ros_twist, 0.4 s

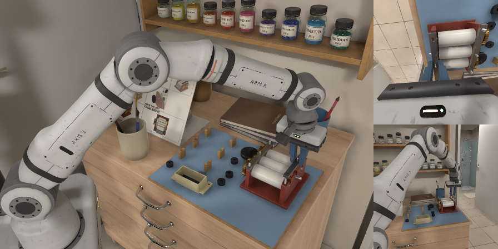R 729 -49 133, 11 8 -99, -57 82 0, 13. Camera 295 -613 722, 19 80 -57, 96 -27 -7

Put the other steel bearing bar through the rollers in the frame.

twist: {linear: {x: -0.006, y: 0.003, z: -0.009}, angular: {x: 0.00, y: -0.02, z: 0.00}}
gripper: {position: 0.000}
